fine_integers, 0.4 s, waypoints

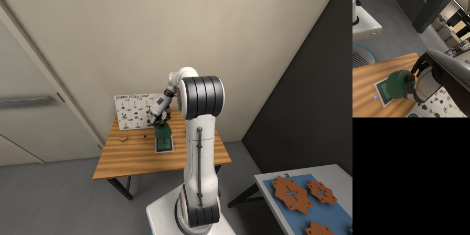R 529 -63 242, 3 1 -100, -17 99 1, 18, tips 24 38 155, 25 94 157, 9 62 105, -14 57 94, -30 55 85. Camera 14 115 797, 64 -36 -68, -49 -87 0
52930,-6329,24168,-2635,30967,181,1827,2419,3824,15464,2458,9407,15672,911,6155,10491,-1415,5669,9387,-3019,5543,8456

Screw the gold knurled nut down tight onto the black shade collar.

52827,-6348,24036,-3051,31139,179,1661,2420,4023,15464,2458,9207,15672,910,6187,10478,-1419,5675,9379,-2982,5541,8471
